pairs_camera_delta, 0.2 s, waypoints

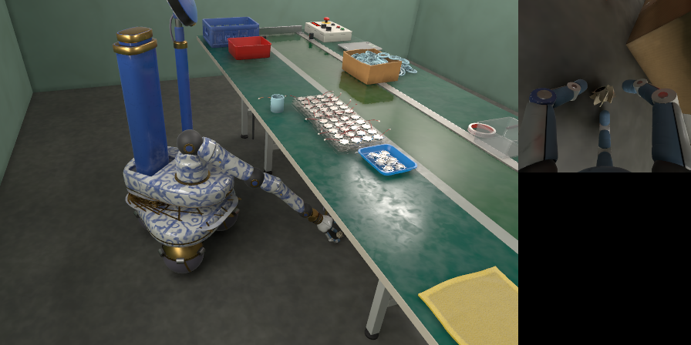R 416 316 2064, 76 51 41, 36 19 -91, 60, tips 0 -38 147, 32 19 146, -33 19 147. Camera 1415, 2 -84 -55

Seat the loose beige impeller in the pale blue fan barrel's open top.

position x=+0 y=+0 z=+0 rotation rx=+0.0 ry=+0.0 rz=+0.0 grip=-9 thumb thumb_x=+0 thumb_y=+6 thumb_z=+0 index index_x=-3 index_y=-2 index_z=+1 middle middle_x=+5 middle_y=-3 middle_z=+0
